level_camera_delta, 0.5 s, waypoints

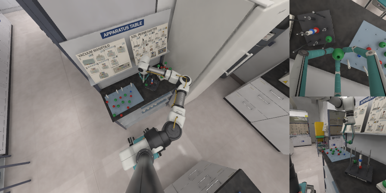R -13 902 652, -4 100 5, -90 -1 -43, 28, tips 0 -19 199, 18 11 199, -19 11 199. Base. Camera 1110, 0 90 44, 100 0 0

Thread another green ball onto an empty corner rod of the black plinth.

R580502644501492500486t500512497i485491495m515490494 B500500500
